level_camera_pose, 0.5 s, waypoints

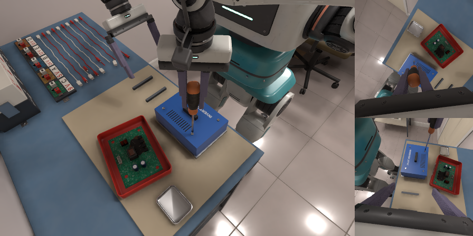R -120 442 527, 34 87 -37, -74 0 -67, 127. L 19 380 310, 0 100 0, -99 0 11, 29. Base. Camera 614, -4 82 57, 100 5 0
R470610382534587463426500433127 L505595328500600500401500511029 B500500500

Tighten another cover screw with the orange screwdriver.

L505598328499600499423500564000
